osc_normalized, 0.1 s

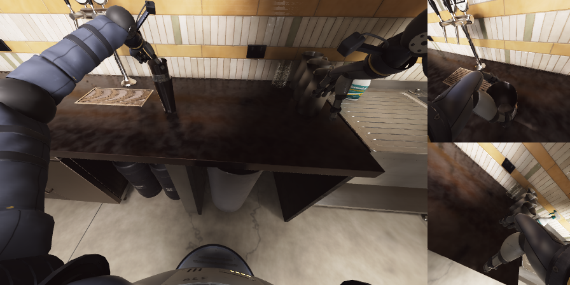R 523 -292 1155, 0 0 -100, 100 0 0, 96, tips 15 -12 123, 21 106 124, 4 106 125, -13 107 122, -28 104 102. L 780 303 1164, 37 -31 -87, -72 -69 -6, 81, tips 16 -1 125, 24 -98 126, 7 -96 125, -10 -43 56, -22 -42 51. Camera 129 6 1392, 67 5 -74, 8 -100 0

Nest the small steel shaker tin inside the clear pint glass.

[0.000, 0.000, 0.000, 0.000, 0.000, 0.000, -1.00, 0.000, 0.000, 0.000, 0.000, 0.000, 0.000, 0.000, 0.000, 0.000, 0.000, 0.000, 0.000, 0.000, 0.000, 0.000, -0.001, 0.000, 0.033, 0.000, 0.000, 0.000, -1.00, -0.003, 0.032, -0.003, 0.000, -0.015, -0.003, 0.000, -0.022, 0.000, 0.000, 0.004, 0.013, 0.002, 0.009, 0.009]
